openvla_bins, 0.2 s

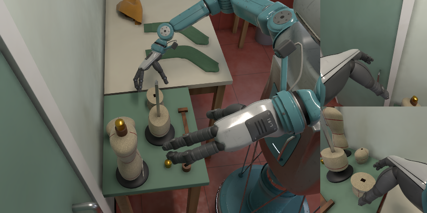R -31 -88 1193, 21 93 29, -94 27 -19, 96, tips 15 -12 123, 24 106 124, 7 106 125. L 56 41 487, -61 13 78, 66 -45 60, 96, tips 15 12 123, 21 -106 124, 4 -106 125. Base. Camera 967, -4 -62 -78

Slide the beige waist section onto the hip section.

128 128 130 126 136 132 255 128 128 128 128 128 128 128 128 128 128 128 128 128 128 128 255 128 128 128 128 128 128 128 128 128 128 128 128
